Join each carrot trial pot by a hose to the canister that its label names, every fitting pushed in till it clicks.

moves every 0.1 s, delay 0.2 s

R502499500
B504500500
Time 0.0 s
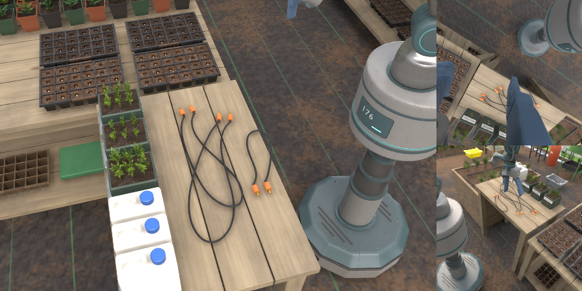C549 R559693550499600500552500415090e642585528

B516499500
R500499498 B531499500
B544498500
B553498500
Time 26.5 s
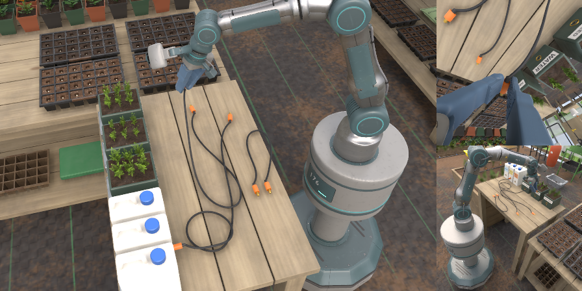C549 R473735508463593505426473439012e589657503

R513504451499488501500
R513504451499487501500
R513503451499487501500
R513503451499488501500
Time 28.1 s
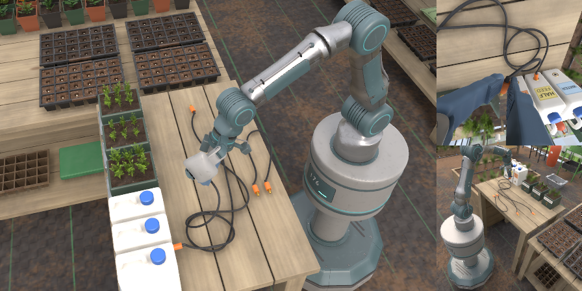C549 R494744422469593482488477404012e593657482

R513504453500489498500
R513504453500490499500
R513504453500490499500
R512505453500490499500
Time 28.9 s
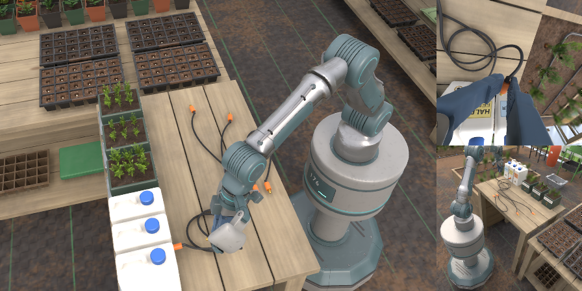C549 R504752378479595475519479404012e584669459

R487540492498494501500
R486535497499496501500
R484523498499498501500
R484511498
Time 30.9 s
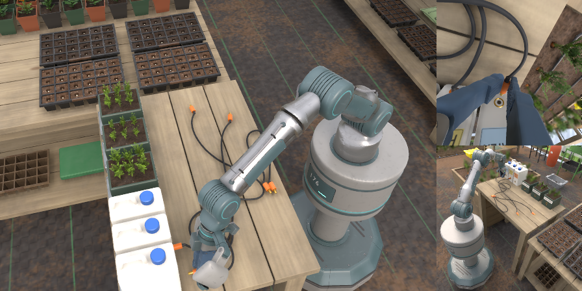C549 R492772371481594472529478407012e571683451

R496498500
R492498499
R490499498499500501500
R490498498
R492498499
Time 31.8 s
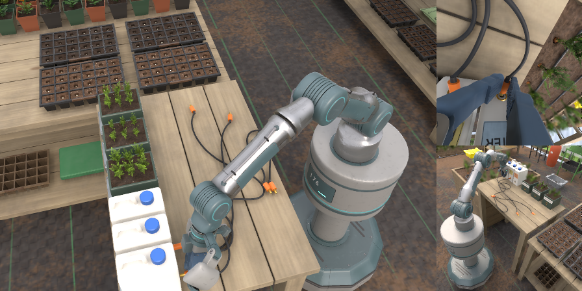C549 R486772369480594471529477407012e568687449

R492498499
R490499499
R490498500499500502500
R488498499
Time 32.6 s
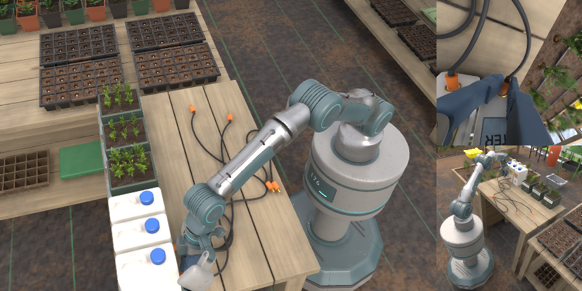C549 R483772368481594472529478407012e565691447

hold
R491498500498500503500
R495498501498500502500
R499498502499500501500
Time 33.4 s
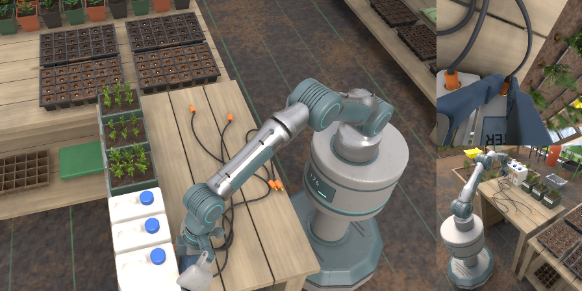C549 R483772368480593471530477407012e566690448

R501498503
R500498502500500500513
hold
hold
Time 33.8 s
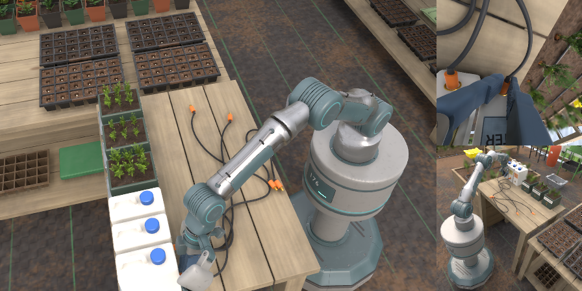C549 R483772368480593470530477407012e566689448

hold
hold
R501494503
R503488505
R507476506
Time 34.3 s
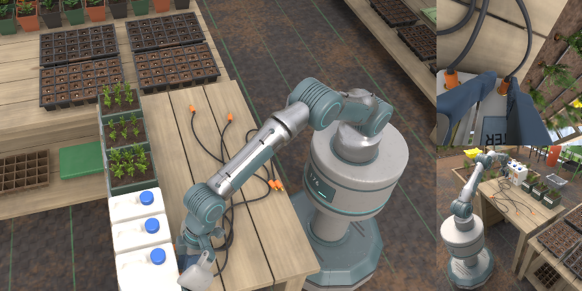C549 R483772367480593470530477407025e566690448

R511467508501500500500
R518465517502495499500
R525470527504490499500
R526480540505486501500
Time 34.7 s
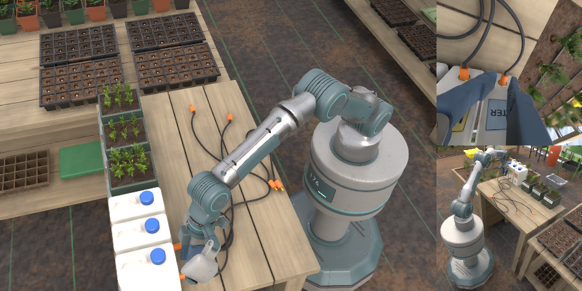C549 R486762370480594471531478407025e569685451

R525492548506482502500
R523499552507479504500
R522500552507478507500
R521500552507477511500
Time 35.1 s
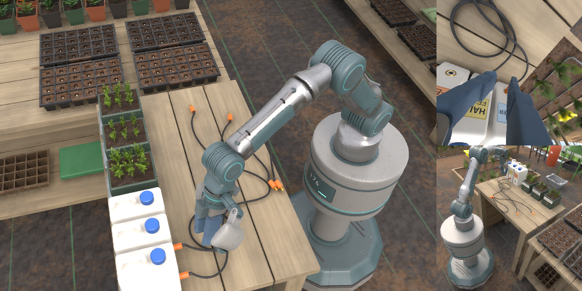C549 R498755391484595475556488418025e581668465

R521500552507475513500
R522500552508474512500
R522500552509474509500
R523501551510474502500
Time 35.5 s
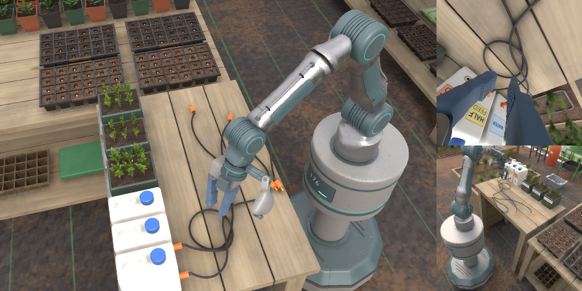C549 R506756411476594476580505440025e591659476

R523501550512473495500
R523501548512474488500
R523500545511476483500
R523500544510478480500
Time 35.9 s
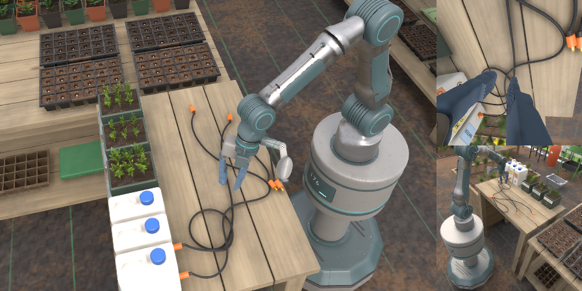C549 R516756433483597482597513479025e601654487

R523500544509478478500
R525502546507479477500
R527505547505480479500
R528516541503482483500
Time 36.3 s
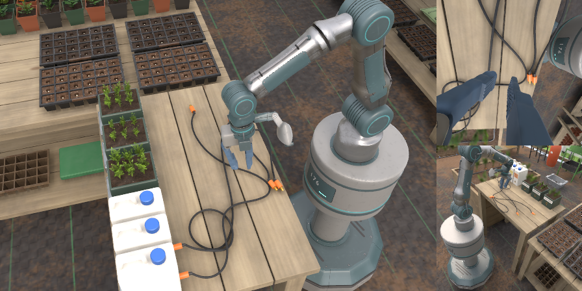C549 R526757452516599495598485513025e597655489

R527526532501486488500
R520526518500492493500
R512519508501496497500
R507511503
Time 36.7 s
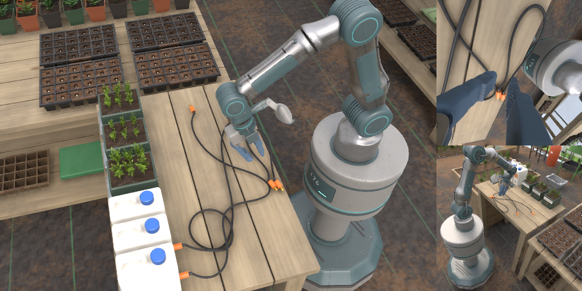C549 R538767469538592504586463536025e590657491

R504506501
hold
hold
hold
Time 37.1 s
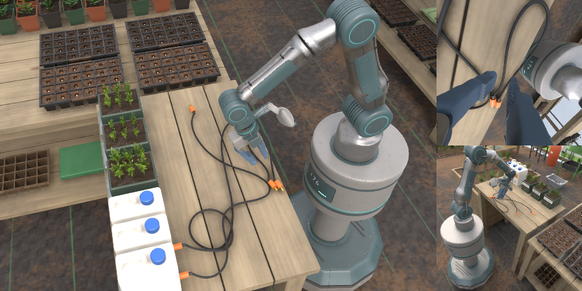C549 R540771469539592505585462537025e589657490

hold
hold
R501499499
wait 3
R501506500499499500496
R502512501499498500500
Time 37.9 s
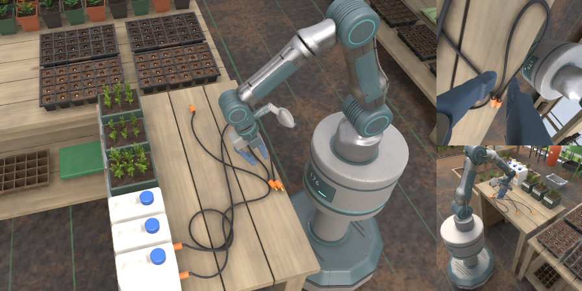C549 R540771469539592505585462536025e589657490

R503516501500497500500
R504516501
R504513501500499501500
R504510501
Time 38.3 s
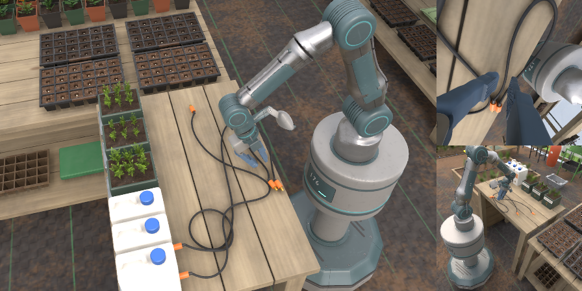C549 R540776469539592506584462539021e586659489

R504506501
R503504500
hold
R503503500500500499479
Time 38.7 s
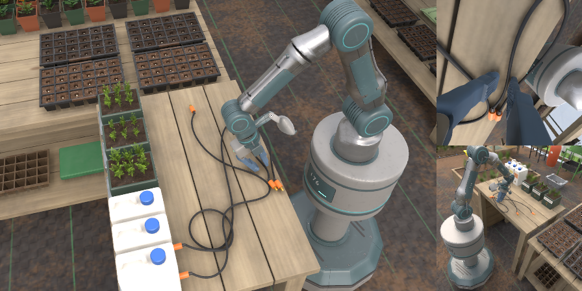C549 R541780470538592506584463540021e586659488

hold
hold
hold
hold
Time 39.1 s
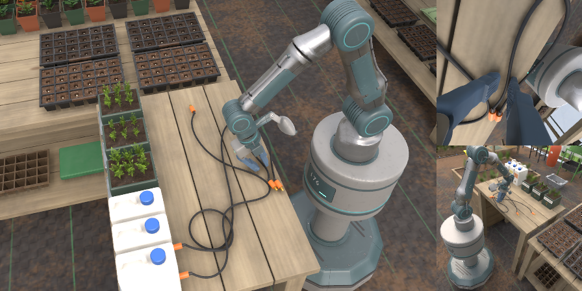C549 R541781470537593506584463540000e585659488

R501493500
R500487500
R498481500
R496478499
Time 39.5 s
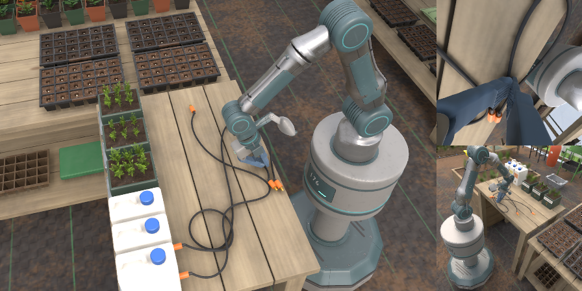C549 R542781470538592506584463540000e586659488

R491479498
R486483497
R480491497
R478498497
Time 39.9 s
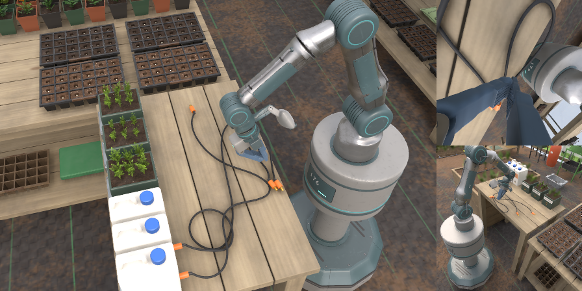C549 R539772469538592506584463540000e589658489

R479502497
R482502497
R487501498
R493500498
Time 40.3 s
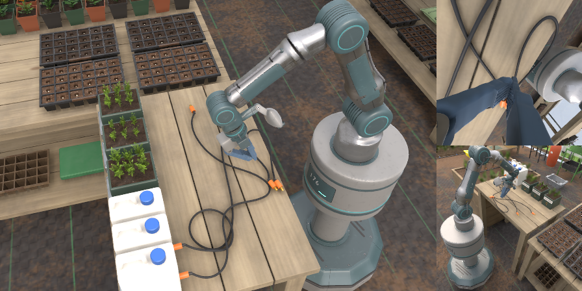C549 R530771468538592506584463540000e582661488

R497500499
hold
hold
hold
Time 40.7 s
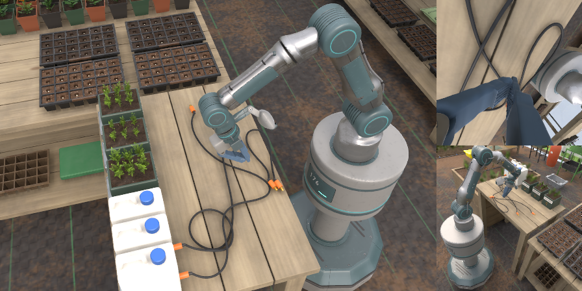C549 R525771467538592506584463540000e579663487

R508494494499499501510
R515489486498499503513
R523484478494498508500
R528482473491497512524
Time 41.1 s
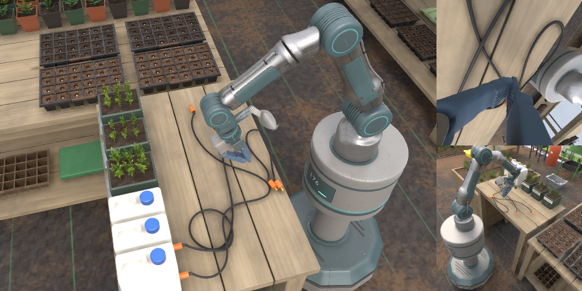C549 R527770465537593505584464541000e580662487

R534482469492497507500
R538487466493496498500
R538501467495495490500
R536512472496496487500
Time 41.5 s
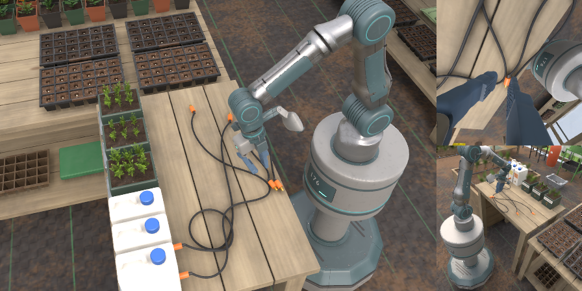C549 R542763451528596496584478549024e599654489

R527517483498498490500
R516515493
R509510498499500499500
R504505500
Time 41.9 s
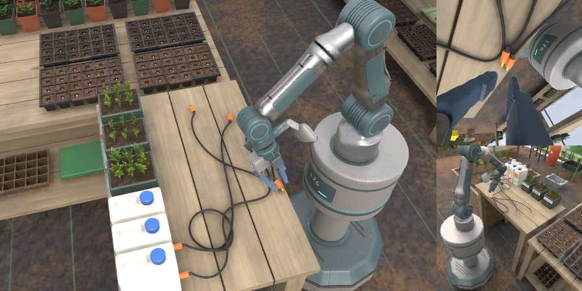C549 R553768443539592495579469553024e597655485

R501501500
hold
hold
R501499501
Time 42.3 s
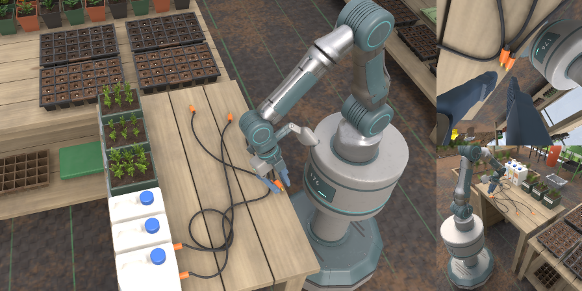C549 R555770442540592494579469553024e596656485

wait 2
R503506501498501502496
R506513501497503504500
R508515500497503504500
R507515500498502503500
R506513500
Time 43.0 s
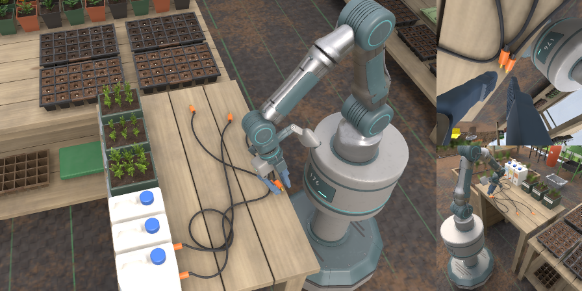C549 R556774442537592491581473552024e597655485

R504510500
R501505503
R498502506
R496500508
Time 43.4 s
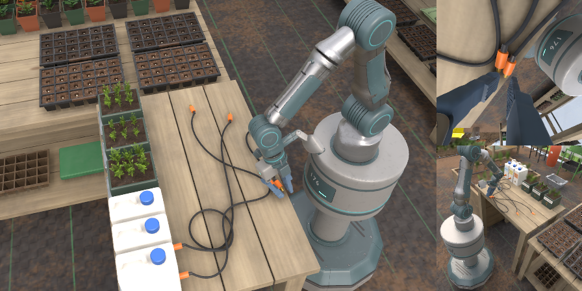C549 R558780442535593489582475551020e596656485

R496499509
R495499509
R495499508
R496499508
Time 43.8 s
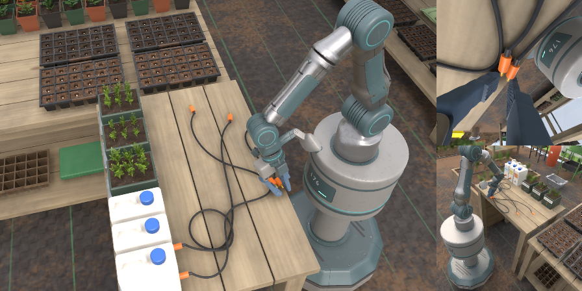C549 R556780446535593489582476551020e595656486

R496499508
R496499508
R496499508
R497499506
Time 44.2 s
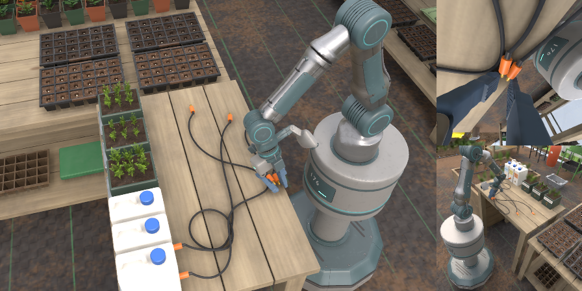C549 R554780449535593489582476551020e595656487

R499499504
R500499502
hold
hold
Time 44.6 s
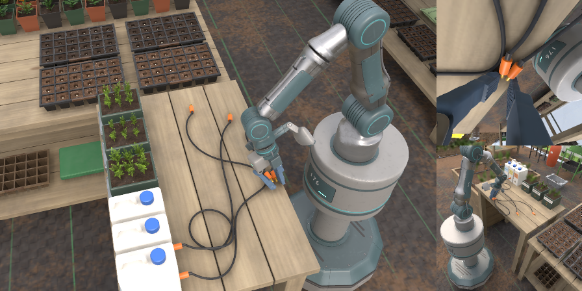C549 R553780451535593489582475551020e594656487

R502499498498500504515
R503499496497500507522
R503498498498503509500
R502499501500507510523
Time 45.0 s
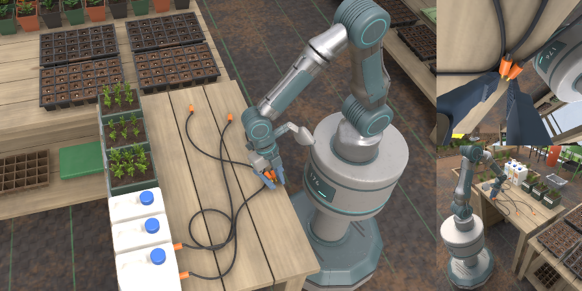C549 R553780451531594487583480551020e597655488

R500500503501509510500
R500501504502510508500
R499500507502511506500
R497499509502511503500
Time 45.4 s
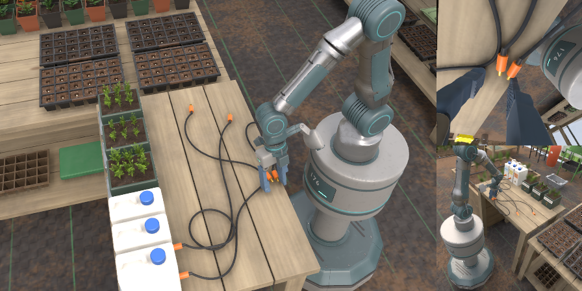C549 R553780451518597485589490544046e604653491

R496499510502509502500
R497499511501506501500
R498499511
R498499510500501500500
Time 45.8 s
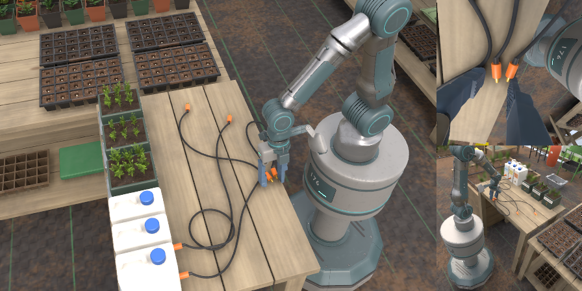C549 R552781454510599486595495529046e608652493

R499499508
R499499506
hold
hold
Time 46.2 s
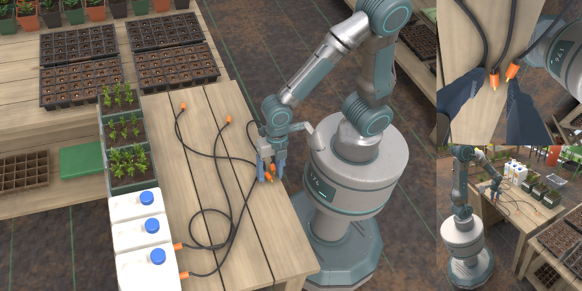C549 R551781459509599486596495527046e608651495

hold
R502499497501501500500
R503499493500501500494
R503498490499500499500
